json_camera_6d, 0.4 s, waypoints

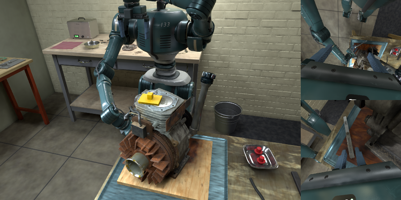R -29 163 1010, 66 48 57, 35 47 -81, 26. L -70 -287 951, 5 85 52, 91 18 -38, 110. Base. Camera 697, -5 -85 -52
{"right": {"position": [-0.029, 0.163, 1.010], "rotation": [0.662, -0.736, -0.141, 0.354, 0.473, -0.807], "gripper": 0.026}, "left": {"position": [-0.070, -0.287, 0.951], "rotation": [0.414, -0.488, 0.768, 0.909, 0.180, -0.376], "gripper": 0.110}, "base": [0.000, 0.000, 0.000]}

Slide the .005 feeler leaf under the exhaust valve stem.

{"right": {"position": [-0.029, 0.164, 1.010], "rotation": [0.662, -0.736, -0.141, 0.354, 0.473, -0.807], "gripper": 0.000}, "left": {"position": [-0.070, -0.287, 0.951], "rotation": [0.414, -0.488, 0.768, 0.909, 0.180, -0.376], "gripper": 0.110}, "base": [0.000, 0.000, 0.000]}
